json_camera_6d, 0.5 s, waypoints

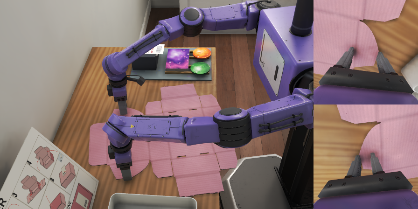R -133 16 1412, 8 78 62, 11 61 -78, 31. L -101 214 1197, 6 69 72, 11 72 -69, 69. Base. Camera 980, -7 -73 -68
{"right": {"position": [-0.133, 0.016, 1.412], "rotation": [0.991, -0.130, 0.031, 0.105, 0.613, -0.783], "gripper": 0.031}, "left": {"position": [-0.101, 0.214, 1.197], "rotation": [0.992, -0.122, 0.030, 0.109, 0.717, -0.689], "gripper": 0.069}, "base": [0.000, 0.000, 0.000]}

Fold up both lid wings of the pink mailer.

{"right": {"position": [-0.134, 0.008, 1.391], "rotation": [0.991, -0.129, 0.031, 0.105, 0.612, -0.784], "gripper": 0.030}, "left": {"position": [-0.104, 0.192, 1.190], "rotation": [0.992, -0.122, 0.031, 0.110, 0.719, -0.687], "gripper": 0.068}, "base": [0.000, 0.000, 0.000]}
